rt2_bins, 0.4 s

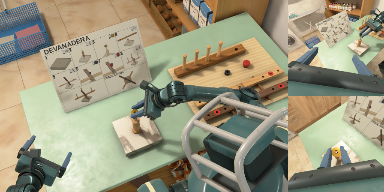R 468 125 175, 33 64 -69, 89 -46 0, 27. L 359 439 336, 76 -44 -48, -63 -69 -36, 110. Base. Camera -190 323 1291, 53 -19 -83, -39 -92 -4

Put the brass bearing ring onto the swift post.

0 128 128 124 128 129 128 254 128 128 128 128 128 128 0 128 128 128
